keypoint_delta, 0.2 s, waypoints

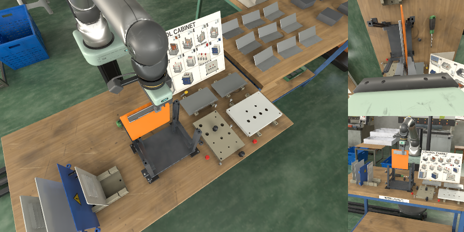R -46 442 270, 0 100 0, -52 0 85, 8. Base. Camera 750, 2 88 47, 100 -2 0

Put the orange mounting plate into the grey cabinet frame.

R517503514497500506505500493 B500500500
